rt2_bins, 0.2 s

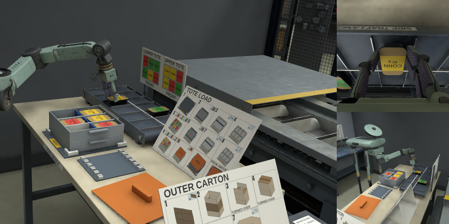R 756 4 928, 26 0 -97, -2 100 0, 58. Base. Camera -78 -1677 1549, 54 77 -34, 84 -54 9

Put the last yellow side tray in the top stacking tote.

0 115 122 144 129 130 128 141 128 128 128
